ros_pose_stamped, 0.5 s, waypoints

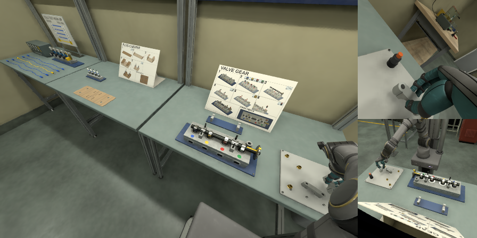R 460 -238 59, 0 0 -100, 13 -99 0, 13, tips 13 26 104, 20 52 105, 6 52 105. Base. Camera 10 198 597, 61 35 -71, 49 -87 0
pose: {position: {x: 0.4603, y: -0.2385, z: 0.0591}, orientation: {x: 0.998, y: 0.064, z: 0.001, w: 0.002}}
gripper: {position: 0.0131}
thumb: {thumb_x: 0.0129, thumb_y: 0.0264, thumb_z: 0.1039}
index: {index_x: 0.0202, index_y: 0.0522, index_z: 0.1050}
middle: {middle_x: 0.0063, middle_y: 0.0518, middle_z: 0.1052}
base: {forward: 0.0000, left: 0.0000, turn_left: 0.000}

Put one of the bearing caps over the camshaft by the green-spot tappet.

pose: {position: {x: 0.4564, y: -0.0463, z: 0.1338}, orientation: {x: 1.000, y: 0.028, z: 0.000, w: -0.002}}
gripper: {position: 0.0000}
thumb: {thumb_x: 0.0145, thumb_y: 0.0419, thumb_z: 0.0985}
index: {index_x: 0.0191, index_y: 0.0455, index_z: 0.1030}
middle: {middle_x: 0.0054, middle_y: 0.0433, middle_z: 0.1015}
